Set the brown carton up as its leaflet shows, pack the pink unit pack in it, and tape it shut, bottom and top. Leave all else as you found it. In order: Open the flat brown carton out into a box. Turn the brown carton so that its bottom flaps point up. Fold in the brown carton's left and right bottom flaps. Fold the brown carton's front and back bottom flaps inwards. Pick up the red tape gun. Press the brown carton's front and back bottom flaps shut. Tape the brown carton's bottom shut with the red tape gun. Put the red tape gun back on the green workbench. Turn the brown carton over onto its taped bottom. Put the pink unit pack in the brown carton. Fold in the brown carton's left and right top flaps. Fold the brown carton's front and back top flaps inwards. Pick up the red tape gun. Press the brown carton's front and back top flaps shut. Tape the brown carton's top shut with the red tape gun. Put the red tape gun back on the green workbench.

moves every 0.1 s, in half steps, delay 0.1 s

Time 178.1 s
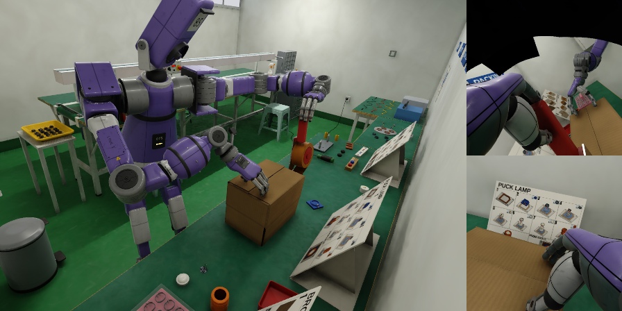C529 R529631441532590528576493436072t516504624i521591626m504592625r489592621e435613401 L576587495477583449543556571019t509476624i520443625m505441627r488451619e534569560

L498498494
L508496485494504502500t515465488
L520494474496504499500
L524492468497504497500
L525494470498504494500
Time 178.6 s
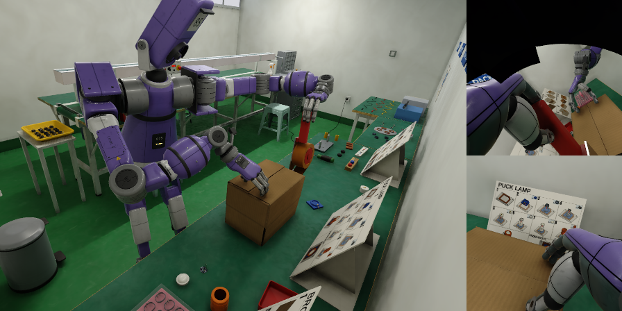C529 R529631441532590528576493436072t516504624i521591626m504592625r489592621e435613401 L579586492479584450546554571019t512476624i520443625m505441627r488451619e536569557

L520494476502504491500
L517494479505504488500
L510494485512506484500
L504494493518506482500t504465487i500517493m500511493
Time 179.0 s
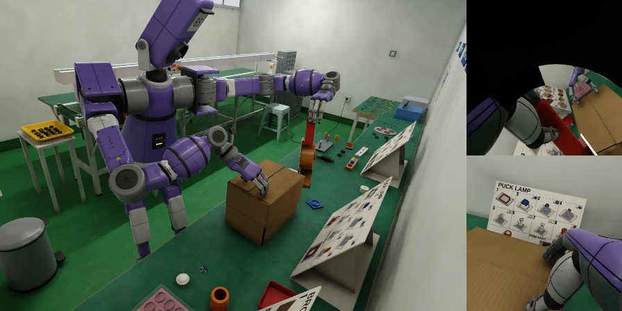C529 R529631441532590528576493436072t516504624i521591626m504592625r489592621e435613401 L584586488486588455553545572017t521475624i520442625m505445625r488451619e541569551

L501494498522504481500t499466488i500518493m500508495
L501496502524504481500t496467488
L501496510524504481500
L501496518524504481500t495468488i499519492
